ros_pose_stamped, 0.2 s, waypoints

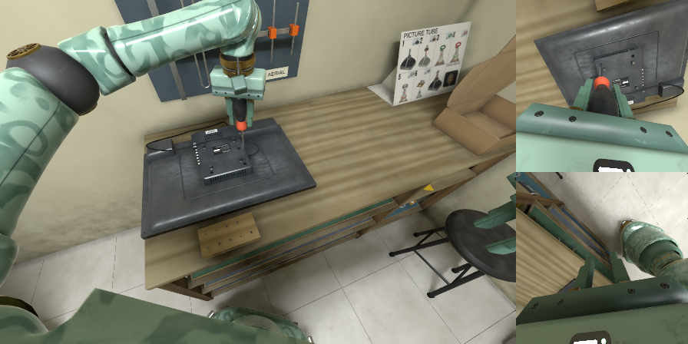R 355 -328 968, -1 1 -100, -100 0 1, 30. L 565 136 959, -3 2 -100, -6 100 2, 35. Base. Head 11 53. Camera 183 15 1263, 59 12 -80, 20 -98 0
right_pose: {position: {x: 0.3550, y: -0.3282, z: 0.9678}, orientation: {x: -0.708, y: 0.707, z: 0.004, w: 0.000}}
right_gripper: {position: 0.0298}
left_pose: {position: {x: 0.5645, y: 0.1361, z: 0.9591}, orientation: {x: 0.031, y: -0.999, z: -0.009, w: 0.014}}
left_gripper: {position: 0.0347}
base: {forward: 0.0000, left: 0.0000, turn_left: 0.000}
head: {pan: 0.200, tilt: 0.921}

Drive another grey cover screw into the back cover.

right_pose: {position: {x: 0.3549, y: -0.3282, z: 0.9677}, orientation: {x: -0.708, y: 0.707, z: 0.004, w: 0.000}}
left_pose: {position: {x: 0.5642, y: 0.1360, z: 0.9590}, orientation: {x: 0.292, y: -0.956, z: -0.009, w: 0.017}}
left_gripper: {position: 0.0000}
base: {forward: 0.0000, left: 0.0001, turn_left: 0.000}
